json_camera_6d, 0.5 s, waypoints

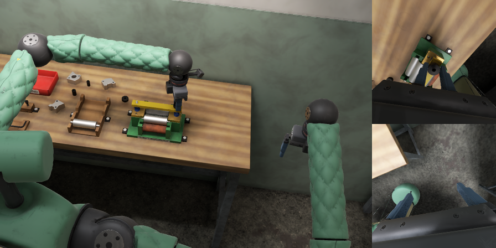R 370 107 1248, -6 65 76, 97 23 -12, 110. L -33 -75 1490, -6 65 76, 20 75 -63, 29. Base. Camera 1228, 6 -65 -76
{"right": {"position": [0.370, 0.107, 1.248], "rotation": [0.250, -0.723, 0.644, 0.966, 0.228, -0.120], "gripper": 0.110}, "left": {"position": [-0.033, -0.075, 1.490], "rotation": [0.978, -0.116, 0.172, 0.200, 0.749, -0.632], "gripper": 0.029}, "base": [0.000, 0.000, 0.000]}

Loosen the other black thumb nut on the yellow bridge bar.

{"right": {"position": [0.370, 0.107, 1.248], "rotation": [0.250, -0.723, 0.644, 0.966, 0.227, -0.121], "gripper": 0.110}, "left": {"position": [-0.034, -0.075, 1.489], "rotation": [0.249, -0.727, 0.640, 0.967, 0.225, -0.121], "gripper": 0.017}, "base": [0.000, 0.000, 0.000]}
